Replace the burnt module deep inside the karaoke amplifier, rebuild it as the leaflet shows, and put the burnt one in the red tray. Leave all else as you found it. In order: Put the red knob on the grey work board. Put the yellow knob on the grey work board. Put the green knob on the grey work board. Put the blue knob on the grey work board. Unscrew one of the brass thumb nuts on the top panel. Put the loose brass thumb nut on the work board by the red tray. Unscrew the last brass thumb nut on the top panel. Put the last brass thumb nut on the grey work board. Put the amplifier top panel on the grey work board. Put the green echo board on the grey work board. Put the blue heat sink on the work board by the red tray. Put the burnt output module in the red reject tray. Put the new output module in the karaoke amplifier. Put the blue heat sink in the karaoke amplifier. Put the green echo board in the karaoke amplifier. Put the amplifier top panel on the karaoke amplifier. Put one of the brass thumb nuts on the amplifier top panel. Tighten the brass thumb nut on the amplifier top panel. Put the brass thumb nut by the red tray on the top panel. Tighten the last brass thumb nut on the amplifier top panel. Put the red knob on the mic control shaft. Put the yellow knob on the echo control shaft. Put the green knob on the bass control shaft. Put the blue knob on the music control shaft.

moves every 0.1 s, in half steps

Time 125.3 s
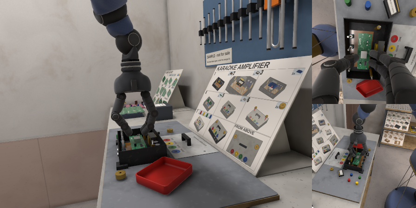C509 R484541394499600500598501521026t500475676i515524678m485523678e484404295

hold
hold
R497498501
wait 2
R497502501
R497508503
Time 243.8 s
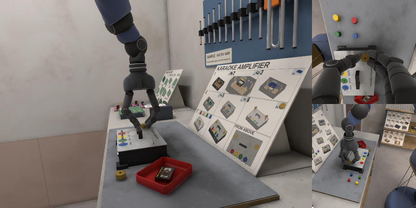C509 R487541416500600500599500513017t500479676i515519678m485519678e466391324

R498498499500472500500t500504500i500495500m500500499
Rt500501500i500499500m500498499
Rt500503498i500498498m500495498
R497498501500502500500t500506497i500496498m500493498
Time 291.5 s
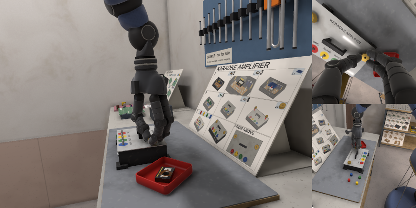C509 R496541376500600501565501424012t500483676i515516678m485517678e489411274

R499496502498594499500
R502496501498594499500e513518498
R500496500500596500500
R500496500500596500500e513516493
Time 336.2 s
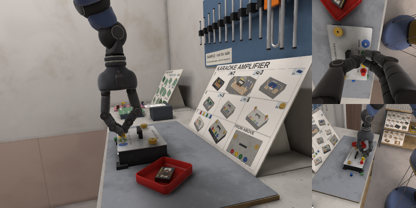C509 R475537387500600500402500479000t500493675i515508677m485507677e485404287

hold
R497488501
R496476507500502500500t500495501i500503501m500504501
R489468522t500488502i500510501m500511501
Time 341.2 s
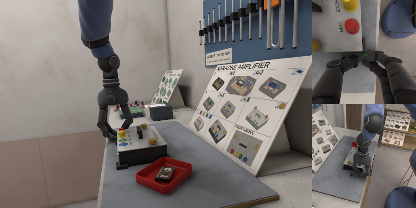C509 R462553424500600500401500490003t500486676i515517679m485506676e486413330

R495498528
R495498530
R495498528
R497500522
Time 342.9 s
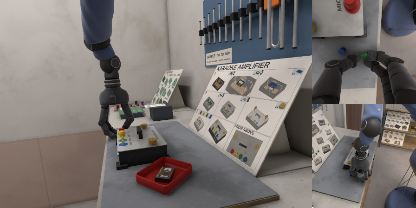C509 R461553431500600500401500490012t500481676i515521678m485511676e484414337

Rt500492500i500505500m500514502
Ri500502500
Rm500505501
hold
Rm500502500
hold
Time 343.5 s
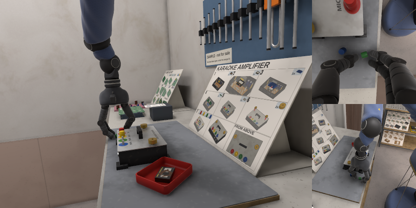C509 R461553431500600500401500490028t500475676i515525678m485524678e484414337

hold
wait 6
R500492500
R504488499
R504488501
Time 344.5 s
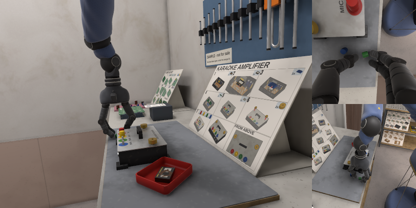C509 R462552431500600500401500490028t500475676i515525678m485525678e484414336

R503492503
R505496506
R506498506
R507496504
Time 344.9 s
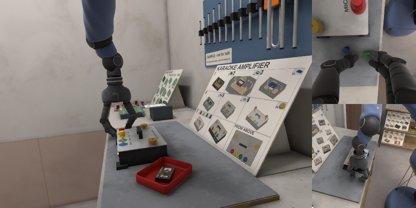C509 R463551432500600500401500490028t500475676i515525678m485525678e484414336

R505494504
R505492504
R503492503
R503494505e495496503
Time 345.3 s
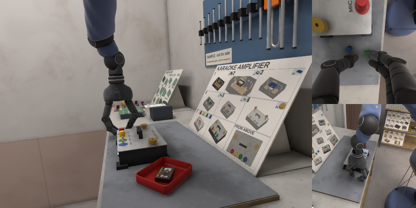C509 R465550433500600500401500490028t500475676i515525678m485525678e484414336

R505496506
R505496504
R505496504
R505496504
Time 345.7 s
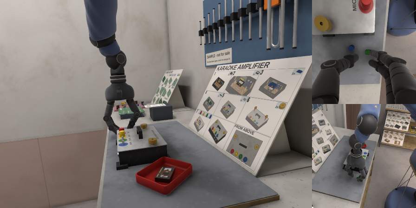C509 R467550434500600500401500490028t500475676i515525678m485525678e483413336

R505498506
R505498506
R505498504
R505500504
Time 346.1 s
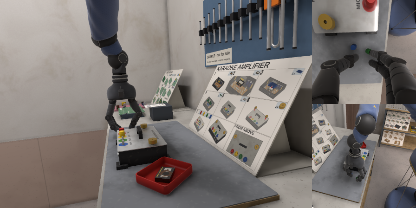C509 R468549435500600500401500490028t500475676i515525678m485525678e483413336

R505498504
R503494503
R499488502
R496484499501498498500t500503499i500498499m500498499
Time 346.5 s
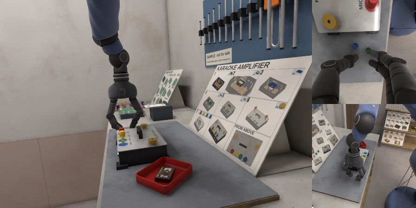C509 R469548435500600500401500490028t500475676i515525678m485525678e483413336

R493486496500496500500t500505499i500496499m500496499
R488490490500492500500t500499500i500500501m500501500
R487494488500490500500t500501500i500499500m500499500
R487498489500492500500t500501501i500498501m500499501
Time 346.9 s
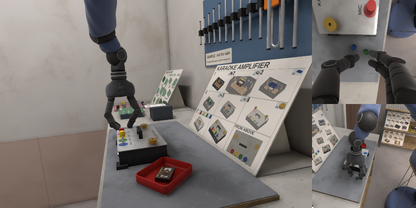C509 R467547433500600500401500484024t500477676i515523678m485523677e482411334

R489500494500494500500t500503501i500496500m500497501
R492502498500496500500m500496501
R496502499t500503499i500497499m500498499
Rt500501500i500499500m500498500
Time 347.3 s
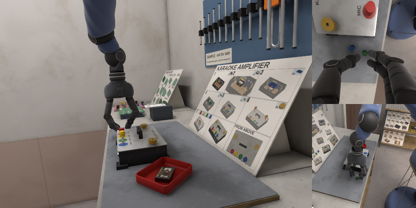C509 R466547432500600500402500481017t500480676i515519678m485519678e483411334

hold
hold
R499502497
R501504496
R501504496
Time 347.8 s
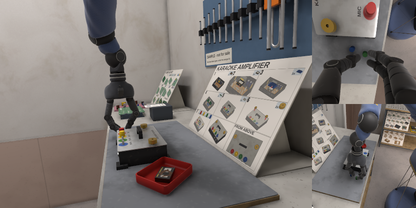C509 R467548431500600500402500481017t500480677i515519678m485519678e483412333

R501506496
R499514497
R498518499t500504500i500496500m500495500e503508509
R498516499t500505500i500495500e503508511
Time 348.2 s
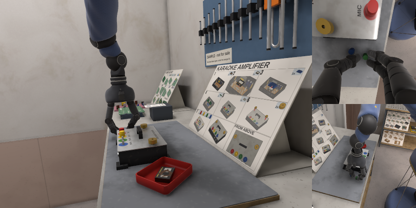C509 R467552431500600500402500481013t500482677i515517678m485517678e484413334

R497510501t500505500i500495500m500494500
R497506501t500505500i500495500m500494500
Rt500501500i500495500m500498500
Ri500495500
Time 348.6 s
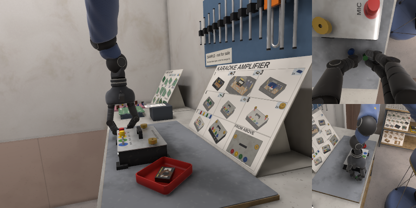C509 R467553431500600500402500481006t500485677i515512679m485513679e484414335

Ri500494500m500500499
Rt500505498i500498499m500495498
Rt500510496i500496497m500492497
R498496499t500512496i500495497m500490497
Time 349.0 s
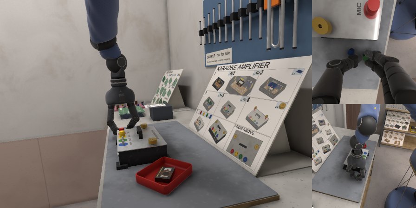C509 R467553431500600500402500481003t500486676i515510678m485513678e484414335

R498486499t500510496i500494497m500491497
R498474499
R501456492m500490496
R503444478
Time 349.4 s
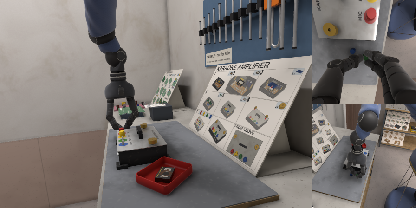C509 R467548430500600501402500481001t500488676i515509677m485513679e483411332

R505440451e488464439
R510444428498498499500t500510496i500494498m500489496
R514456410t500511495m500488495
R514470402t500512495i500493497m500487495e505484399
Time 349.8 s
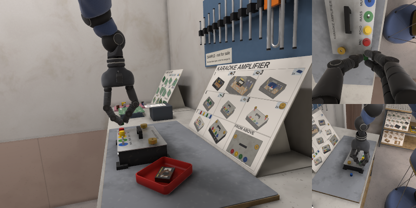C509 R470536415500600501402501481001t500488676i515509677m485512678e482403314

R515482400e504490401
R514488404i500492497e505494405
R511496418498498499500e504500420
R508502433e505504439
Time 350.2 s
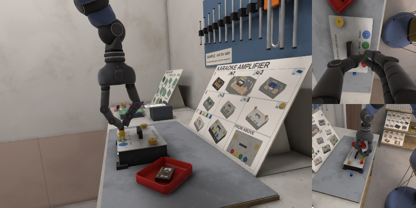C509 R473534394500600501402501480000t500488676i515509677m485512678e482402293

R506508456e506508462
R503510476
R499512489
R498508499
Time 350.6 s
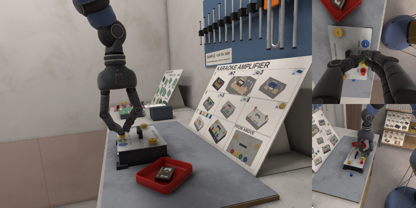C509 R474537387500600500402500480000t500488676i515508677m485512678e483403287

R497504501
hold
hold
R497498501
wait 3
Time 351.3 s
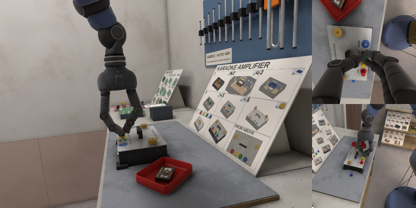C509 R474537387500600500402500480000t500488676i515508677m485512678e484403288

R499500502
R503502503i500494497m500487494
R501504503
R497506501
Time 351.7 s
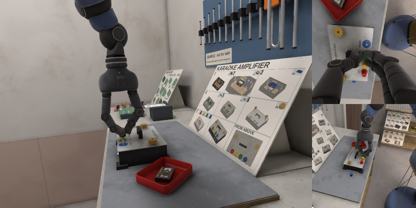C509 R475538387500600500402500480000t500488676i515508677m485512678e484404288

R497506501
R497508501
hold
R496508499t500513494i500496499
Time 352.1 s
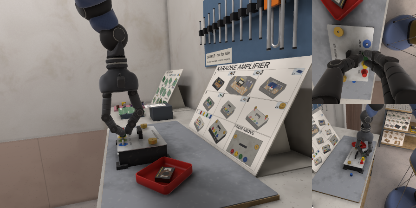C509 R475538388500600500402500480000t500487676i515507676m485511678e485404288

hold
hold
R496504501
R496502501
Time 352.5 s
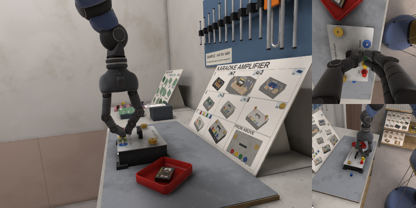C509 R475538387500600500402500480000t500487676i515508676m485511677e485404288

R496502501
hold
hold
R496502501
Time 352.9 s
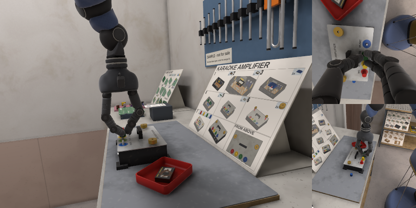C509 R475538387500600500402500480000t500487676i515508677m485511677e485404288

R494502500
R494502498
hold
R501498498
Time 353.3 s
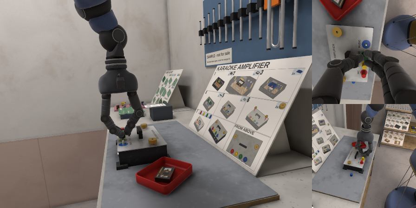C509 R475539387500600500402500480000t500488676i515508677m485511678e485405288

hold
R502498501i500492497m500489496
R501498503
R501498504
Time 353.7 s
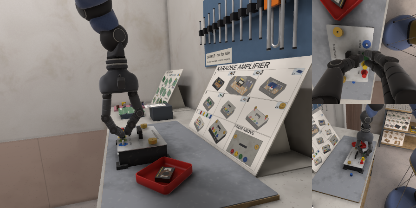C509 R475539387500600500402500480000t500488676i515508677m485512678e485405288

R499498504
R497496503
R495496503
R494498500
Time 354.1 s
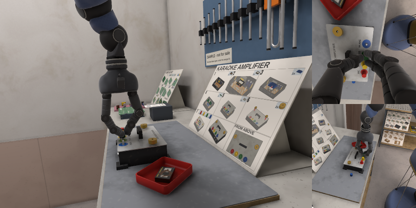C509 R475539388500600500402500480000t500488676i515508677m485512678e485405289

Ri500493497m500487495
R496496499t500510496i500495498m500488496
R498496499
R500498500
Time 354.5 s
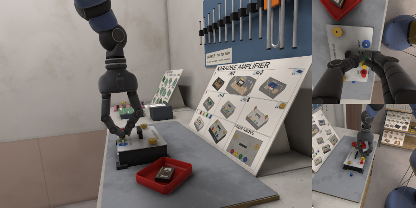C509 R475539387500600500402500480000t500488676i515508677m485512679e485405288

R500502500e502500501
R499504502
Rt500512494i500494497m500487494
hold
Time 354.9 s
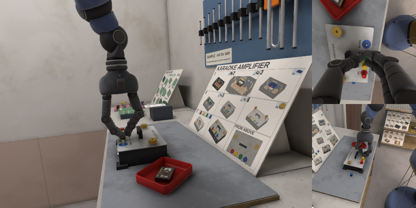C509 R475540387500600500402500480000t500488676i515508677m485512679e485404289

hold
R497504501i500493497m500488495
R497512501
R498514499
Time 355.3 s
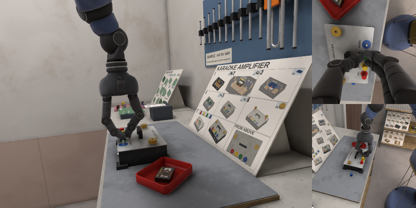C509 R475541387500600500402500480000t500488676i515507676m485512678e486405289

R498516499
hold
hold
R498504499m500489496
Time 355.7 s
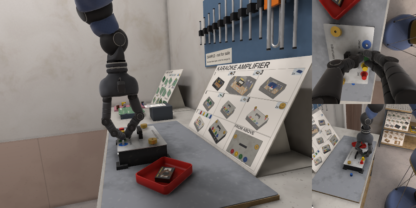C509 R475541387500600500402500480000t500488675i515506676m485512678e486406289

R498496499t500507497i500499499m500493497
Rt500498500i500506501m500501499
Rt500492501i500511502m500506500
Rt500491501i500512502m500506500
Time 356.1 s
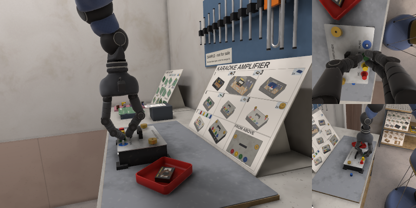C509 R475541387500600500402500480004t500486676i515509676m485514677e486406289

R496496501i500513503m500506501
R496486501m500505501
R497476503i500502500m500502500
R500470521i500498499m500499500e489488509
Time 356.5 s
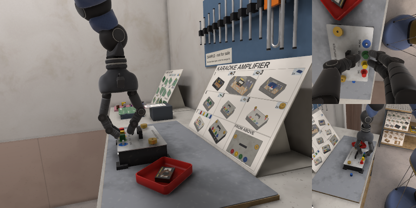C509 R475538388500600500402500480019t500479677i515521678m485520678e485405288

R499472542m500499500e488488530
R500484567e496496558
R504496587e500504580
R505502598e501508590
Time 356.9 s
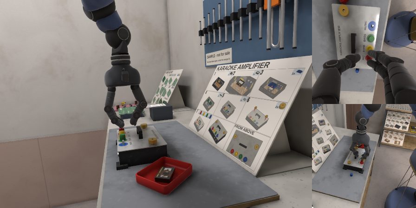C509 R476535404500600500402500480018t500479677i515519678m485519678e483403301

R503506602e501514590
R501514597e503520589
R502524587e505526583
R502534568e508530568
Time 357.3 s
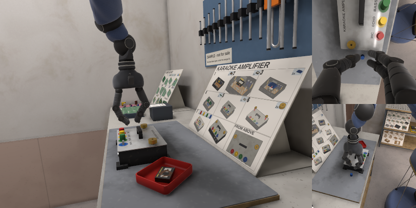C509 R477540424500600499402500480018t500479677i515519678m485519678e482406322

R500540546e512530548
R499534523e514526528
R498524508e513520511
R497516501e510514503
